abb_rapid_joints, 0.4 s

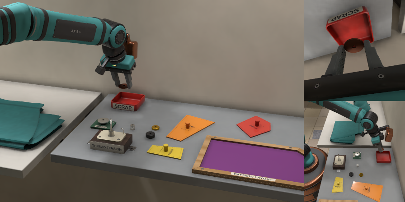R joints 20 7 101 6 50 -15, 762 -242 93, 39 -6 -92, 15 99 -1, 37. Camera -817 -780 758, 88 24 -40, 27 -96 0
MoveAbsJ [20.4,6.9,100.7,5.8,49.6,-14.9], vmax, fine, tool0;
g_MoveTo 37.1;

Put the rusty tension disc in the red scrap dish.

MoveAbsJ [20.4,9.0,101.4,6.0,46.8,-15.2], vmax, fine, tool0;
g_MoveTo 30.2;
